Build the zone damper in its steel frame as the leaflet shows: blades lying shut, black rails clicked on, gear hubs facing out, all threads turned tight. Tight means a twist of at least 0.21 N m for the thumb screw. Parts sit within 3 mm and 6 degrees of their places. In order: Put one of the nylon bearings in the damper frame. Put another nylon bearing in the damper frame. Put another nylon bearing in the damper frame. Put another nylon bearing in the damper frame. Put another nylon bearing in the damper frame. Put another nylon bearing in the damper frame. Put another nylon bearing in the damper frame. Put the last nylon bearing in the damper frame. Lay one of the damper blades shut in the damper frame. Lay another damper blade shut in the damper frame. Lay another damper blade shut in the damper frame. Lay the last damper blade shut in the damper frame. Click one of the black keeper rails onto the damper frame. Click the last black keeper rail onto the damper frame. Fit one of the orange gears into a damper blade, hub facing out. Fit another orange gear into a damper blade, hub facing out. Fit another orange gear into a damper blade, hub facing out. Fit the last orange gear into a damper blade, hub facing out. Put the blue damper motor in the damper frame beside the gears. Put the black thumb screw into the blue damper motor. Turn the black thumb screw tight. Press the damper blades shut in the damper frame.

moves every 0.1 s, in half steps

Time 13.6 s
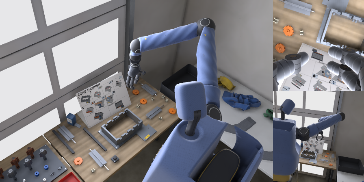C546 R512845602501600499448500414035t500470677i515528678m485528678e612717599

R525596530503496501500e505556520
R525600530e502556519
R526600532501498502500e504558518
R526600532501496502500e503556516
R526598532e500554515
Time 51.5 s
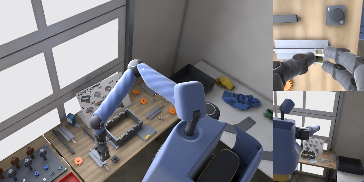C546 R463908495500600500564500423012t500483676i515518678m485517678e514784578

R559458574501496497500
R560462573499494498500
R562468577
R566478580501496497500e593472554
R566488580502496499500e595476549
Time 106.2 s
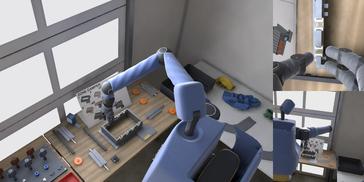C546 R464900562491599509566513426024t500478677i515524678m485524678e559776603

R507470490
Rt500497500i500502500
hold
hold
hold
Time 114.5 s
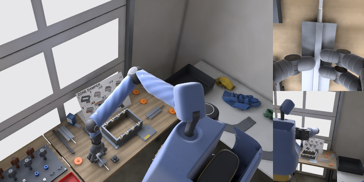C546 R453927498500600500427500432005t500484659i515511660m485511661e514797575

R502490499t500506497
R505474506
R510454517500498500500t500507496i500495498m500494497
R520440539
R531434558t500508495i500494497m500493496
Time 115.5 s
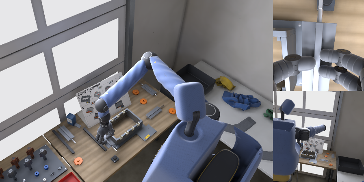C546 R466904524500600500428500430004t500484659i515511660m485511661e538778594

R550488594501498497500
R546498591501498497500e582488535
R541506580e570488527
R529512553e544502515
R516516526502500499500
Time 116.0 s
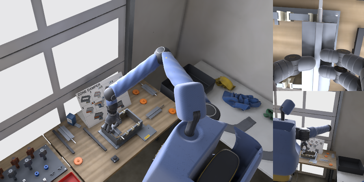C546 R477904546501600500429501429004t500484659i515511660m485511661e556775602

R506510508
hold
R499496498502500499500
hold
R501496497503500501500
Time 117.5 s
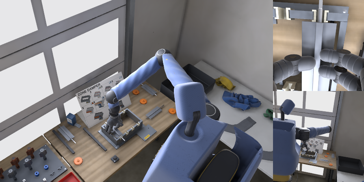C546 R478910547498600504429502429004t500484659i515511660m485511661e558780602

R500514500
R502506499
R502500499
hold
hold
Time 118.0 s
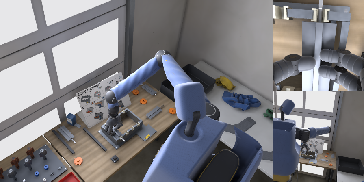C546 R478913547500600501430501429004t500484659i515511660m485511661e558781602

R501498497t500504498i500497499m500496498
R501496497t500500499i500499500m500499500
R501492497t500498500i500502500m500502500
R502486499t500497500i500503500m500503500
R509472505502494499500t500495500i500507500m500507500e509476505
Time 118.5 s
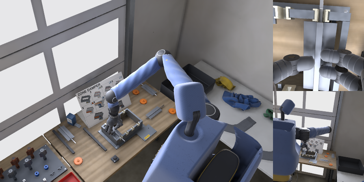C546 R478911548500600501430501429009t500482659i515513660m485513661e558781602

R521460512499488498500t500491500i500512500m500512500
R541464527499476498500t500494500
R562480544500466500500i500506500
R579492556500458500500m500502499
R586496562499454498500e600480520
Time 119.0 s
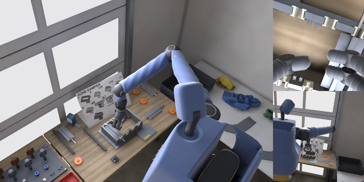C546 R493906558500600501452501412026t500475659i515523660m485523660e574774606

R586496562499452498500e602478517
R584496563499452498500e605482513
R586496562501452497500e605488509
R586500562501452497500e606494506
R587498564500452500500e608488501
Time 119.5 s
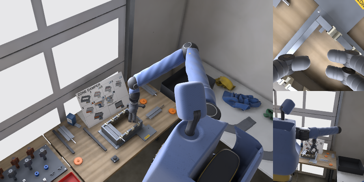C546 R513905574501600501490501400026t500475659i515524661m485523660e600769609

R586500562500452500500
R585496564500452500500
R588502561499452498500
R585510560501454497500
R583518561502454499500
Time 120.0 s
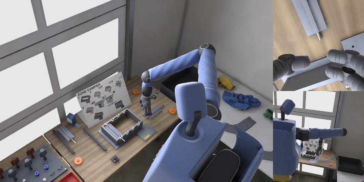C546 R537908592501600500537499407026t500475659i515524661m485523660e627768607

R580524560500454500500e588522477
R580528560500454500500
R578532554502458499500
R563532546502464499500
R542530529502476499500
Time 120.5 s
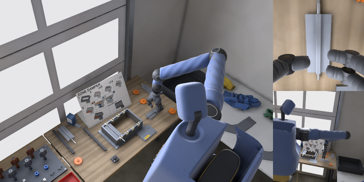C546 R556916607501600499568499427026t500475659i515524661m485523660e646772602

R523524516500486500500
R509512505
R502502499
hold
hold
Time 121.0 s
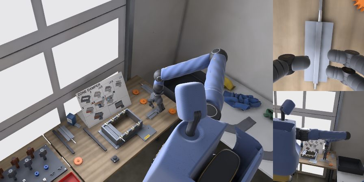C546 R557919608501600499571499429026t500475659i515524661m485523660e647774601

R501512497t500506499i500495499m500496500
R502528499503500501500m500495500
R502536499t500505500i500495500m500495500e494524501
R499530498t500503500i500495500m500495500e494524501
R501518497t500502500i500495500m500495500e496518500
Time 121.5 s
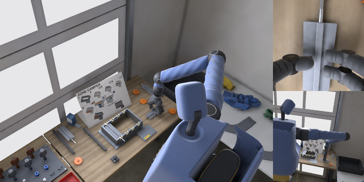C546 R557927608501600500571499429013t500481659i515517660m485517660e646777602

Rt500503500i500495500m500495500e502508499
Rt500503500i500495500m500495500
Rt500504500i500495500m500495500
Rt500504500i500495500m500495500
Rt500499500i500499500m500498500
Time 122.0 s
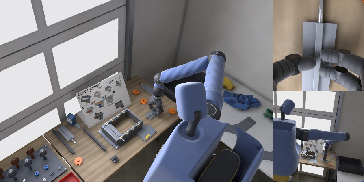C546 R558927608500600500571500429005t500484660i515511661m485511661e646778601

R499496498t500502498i500498498m500498498
Rt500505496i500496497m500496497
R500494496t500508496i500495497m500495497
R500492496t500507495
Rt500508495i500494497m500494497
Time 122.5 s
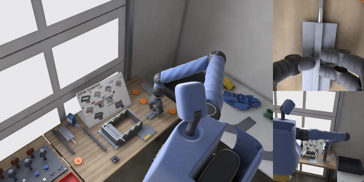C546 R557926608500600500571500429005t500484659i515511660m485511660e646778601

R498490496500502500500
R492474493500508500500
R481456487500516500500
R460442475500534500500
R445438462499552498500
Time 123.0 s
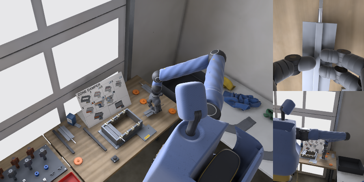C546 R552918605500600500557500418005t500484659i515511660m485511660e646776602

R431434455501564497500e450488516
R425436451501568497500e440484519
R420442451500570500500e438486518
R421450448500572500500e431492517
R422464450500572500500e417490516
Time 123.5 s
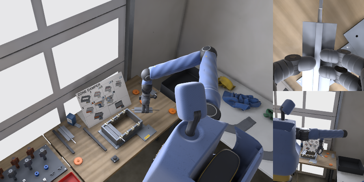C546 R533903593501600501498501400005t500484659i515511660m485511660e631773606

R422478450500572500500e415492515
R422492450502572499500
R425496451502570499500
R431500455500564500500
R442506461500554500500
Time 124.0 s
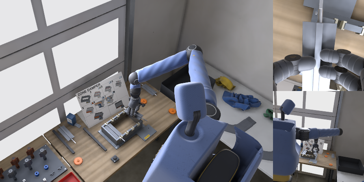C546 R515903582502600501444502417005t500484659i515511660m485511660e608774609

R461512472501538502500
R481514482501520502500
R494508492
R498500496
R499498498500500500500
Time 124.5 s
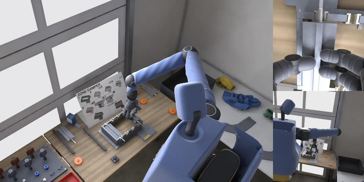C546 R509906579502600501430502429005t500484659i515511660m485511660e601777609

hold
R498496496501500502500
R501500497504502505500e513498500
R503502497508502507500
R501506497507502506500
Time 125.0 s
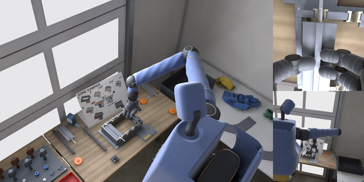C546 R509906579499600504429502429005t500484659i515511660m485511660e603777609

R502508495
R502506495501500502500
R504502494
R504504494499500498500
R503510497497500497500
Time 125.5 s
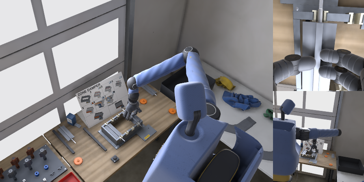C546 R510909578499600504429502430005t500484659i515511660m485511660e603778609

R499516498496500495500
R497516499495500494500
R497512497
R498508496
R500502496500500500500
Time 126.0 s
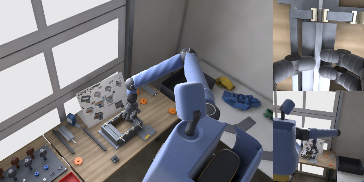C546 R509913578502600501429502430005t500484659i515511660m485511660e600780609

hold
hold
Rt500506496i500495498m500495497
R499494498t500502499i500498499m500498499
R499490498t500499500i500501500m500501500
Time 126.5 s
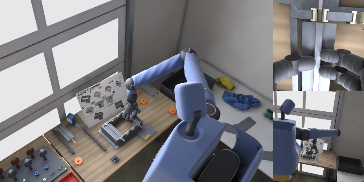C546 R509913578502600501429502429005t500484659i515511660m485511660e600780609

R498486496t500498500i500503500m500502500
R490472493t500496500i500504500m500504500
R473460490t500490500i500511500m500512500
R446464483t500493500i500510500e452482500
R419476478
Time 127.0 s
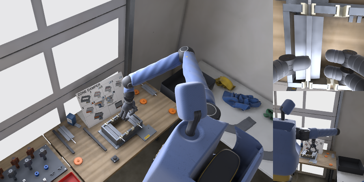C546 R502906576501600501429502430024t500475659i515521660m485522660e595777609

R402490475
R397496473500500500500
R394498472e402510484
R396496471e398506479
R394496472e403506476
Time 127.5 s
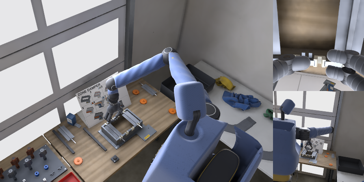C546 R475906570502600501429502430026t500475659i515523660m485524660e568778605

R396496471e403510472
R396496471e406508468
R396498471e409512465
R397502473e412514461
R395506474499500503500e407512457
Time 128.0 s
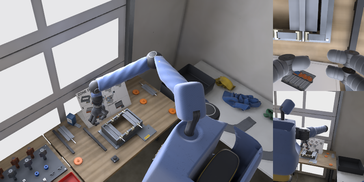C546 R447907563502600500429502430026t500475659i515523660m485524660e543780596

R397508473
R397510473
R399512472
R397514473
R397514473
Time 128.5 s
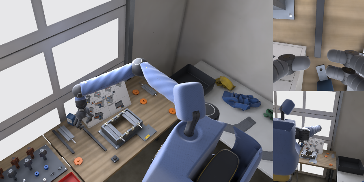C546 R420910556502600499429501430026t500475659i515523660m485524660e519784582

R396514471502498504500
R397514473e407518417
R400514474
R407516475
R422520479
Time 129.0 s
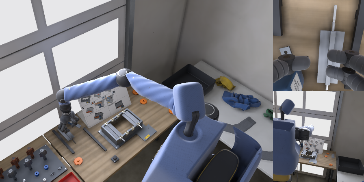C546 R394915550501600499429500429026t500475659i515523660m485524660e496789560

R447522485
R470520492
R490512498
hold
hold
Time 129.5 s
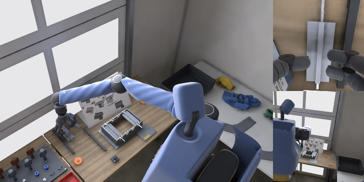C546 R388919549501600500429500429026t500475659i515523660m485524660e489793550

hold
R499514494t500506500i500495500m500495500
R498530490
R498538490t500506500i500495500m500495500
R498530496i500495500m500495500
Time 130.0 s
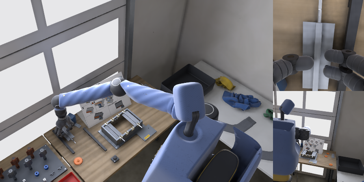C546 R387925548501600500429500429015t500481659i515518660m485519660e488797547

R502518499t500503500i500495500m500495500
R504506498501498502500t500503500i500495500m500495500
Rt500504500i500495500m500495500
Rt500504500i500495500m500495500
R501496497t500499499i500494500m500494500
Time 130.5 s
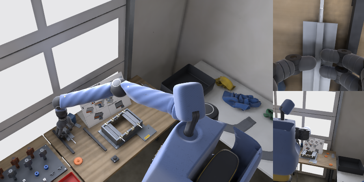C546 R387927548500600500430500429005t500485660i515512661m485512661e488798547

R501496497t500501498i500499499m500499499
Rt500504497i500498498m500498498
R501496497
R503494497t500506497i500497498m500497498
R503492497i500496498m500496498
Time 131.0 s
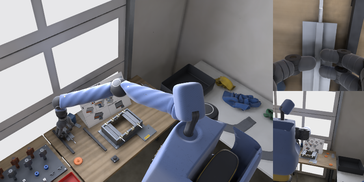C546 R387927548500600500430500429005t500484659i515512661m485512660e488798547

Rt500506497
R501490497i500495497m500495497
R505472497t500507496
R513448499
R527424501t500508496i500494497m500494497e519452542
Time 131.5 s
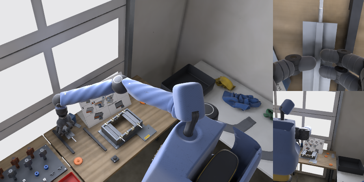C546 R389920548500600500430500429005t500485659i515512660m485512660e490795551

R538410500e529442553
R549406502e536438558
R557414500499502498500e536432554
R570432503e546436556
R584454505e559456561
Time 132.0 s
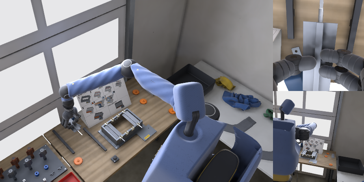C546 R404900549500600501429500429004t500485660i515512660m485512660e502777568

R600478507498500496500
R607492508
R612498508t500509495i500493497
R612498508
R611500506e582498553
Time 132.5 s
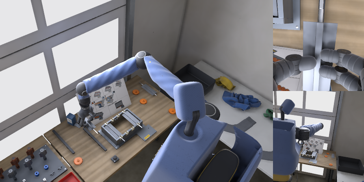C546 R432898552500600501430501429004t500485660i515512661m485512661e524773586

R609500507e582496548
R609502507501500497500e582498544
R612506508e586504542
R610506509e584504538
R609506507e582506535
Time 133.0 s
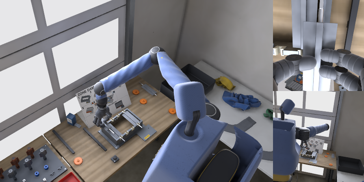C546 R458900555500600501430501429004t500485660i515512661m485512661e547773598

R609504507e588504532
R609506507e588506528
R598510507e581508522
R584516505e567510517
R556516503e544514508
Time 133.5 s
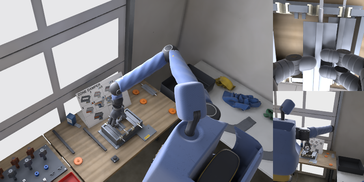C546 R486904558501600501430501429004t500485660i515512661m485512661e568773605

R530516499501500497500e525512506
R511508499
hold
hold
hold
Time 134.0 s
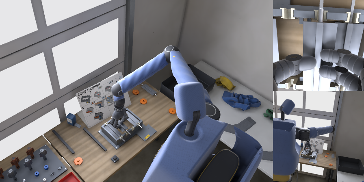C546 R488906558502600501430502429004t500485660i515512661m485512661e571775606

R503500497507502501500
R502504495512502503500
R502506495510500502500
R500506496504500500500
R502504495
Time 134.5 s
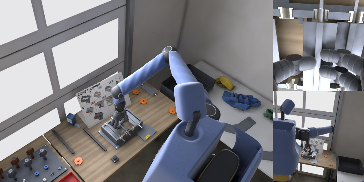C546 R488908558501600507429506430004t500485660i515512661m485512661e569776605

R506504493
R504506494499500498500
R500510496497500497500
R499514498496500495500
R499518498495500494500
